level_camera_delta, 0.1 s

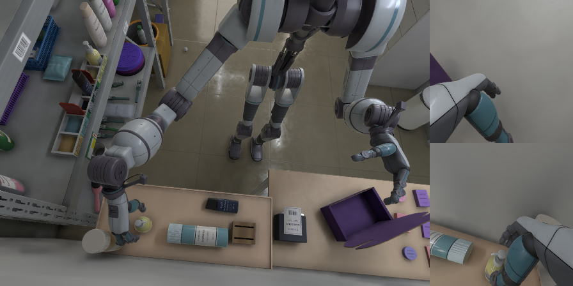R -217 923 57, 25 97 -6, -20 -1 -98, 73, tips 21 11 153, 30 105 155, 5 105 154. L 493 666 166, -81 -15 -57, -58 -4 82, 119, tips 21 13 152, 30 -130 154, 6 -130 154. Base. Camera 1045, 5 93 36, 100 -6 0

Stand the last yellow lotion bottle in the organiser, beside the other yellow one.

R500514499500501500501t500499500i500500500m500500500 L500500500 B500500500
